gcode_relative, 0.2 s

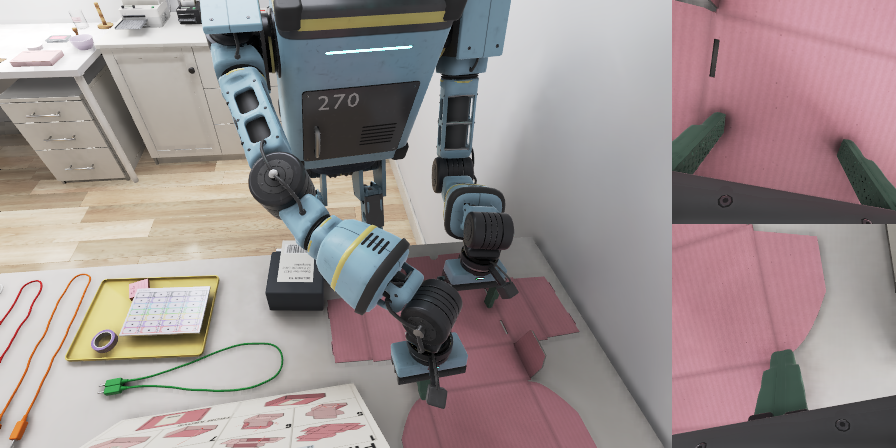R 637 -10 46, 25 6 -97, -7 -99 -8, 0. L 478 152 16, 18 -2 -98, -10 -100 0, 110. Base. Camera 786 -212 693, -66 15 -74, 21 98 1

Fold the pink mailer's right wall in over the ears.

T1 G91 G1 X-8.3 Y1.3 Z10.8 A0.0 B0.0 C0.0 S0.1
T2 G91 G1 X0.0 Y0.0 Z0.0 A0.0 B0.0 C0.0 S110.0
